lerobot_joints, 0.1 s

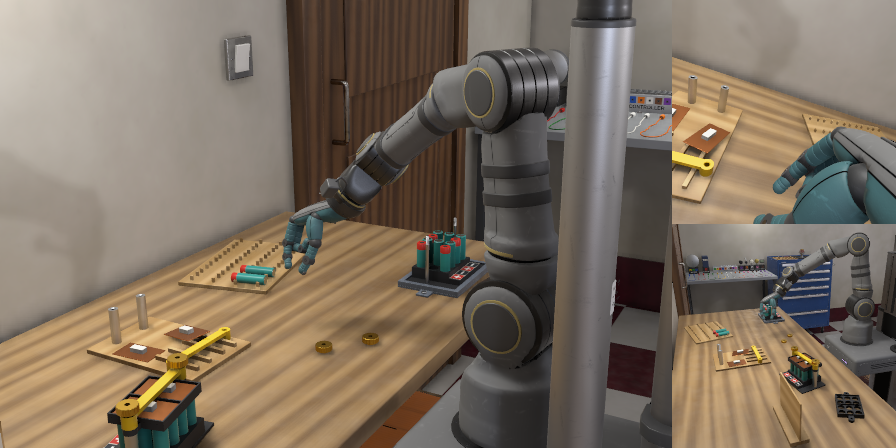R joints 7 -1 -24 123 51 35 -42, 452 -105 120, 11 40 -91, 95 -30 -2, 12, tips 12 22 105, 13 57 106, 6 37 62. Torso joints 461. Base. Camera -256 895 573, 51 -81 -30, -85 -53 -3
{"j1.pos": 6.9, "j2.pos": -0.9, "j3.pos": -23.6, "j4.pos": 122.7, "j5.pos": 50.7, "j6.pos": 35.5, "j7.pos": -41.6, "grip.pos": 15, "thumb_x.pos": 12.3, "thumb_y.pos": 21.8, "thumb_z.pos": 104.6, "index_x.pos": 12.8, "index_y.pos": 56.5, "index_z.pos": 105.7, "middle_x.pos": 5.7, "middle_y.pos": 36.8, "middle_z.pos": 62.0, "t1.pos": 460.7, "forward.pos": 0.0, "left.pos": 0.0, "turn_left.pos": 0.0}

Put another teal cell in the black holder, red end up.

{"j1.pos": 2.5, "j2.pos": 6.1, "j3.pos": -22.5, "j4.pos": 113.9, "j5.pos": 26.5, "j6.pos": 24.2, "j7.pos": -9.3, "grip.pos": 15, "thumb_x.pos": 12.5, "thumb_y.pos": 21.9, "thumb_z.pos": 104.7, "index_x.pos": 12.7, "index_y.pos": 55.7, "index_z.pos": 105.7, "middle_x.pos": 5.7, "middle_y.pos": 36.8, "middle_z.pos": 62.2, "t1.pos": 460.7, "forward.pos": 0.0, "left.pos": 0.0, "turn_left.pos": 0.0}
